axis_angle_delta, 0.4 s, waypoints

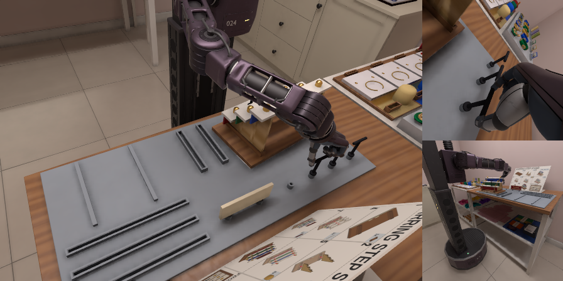R 632 -77 885, 17 2 -98, 2 100 2, 31, tips 13 9 105, 13 69 106, 5 36 61, -9 34 55, -18 33 49. Base. Camera 865 -581 1399, -57 40 -72, 51 86 8

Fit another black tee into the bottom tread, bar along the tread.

position: 0.0 0.0 0.8; gripper: 1.5; thumb: 0.1 1.6 -0.2; index: 0.1 -1.6 -0.2; middle: 0.1 0.0 -0.5; ring: 0.1 0.0 -0.3; little: 0.1 0.1 -0.3
base: 0.0 0.0 0.0
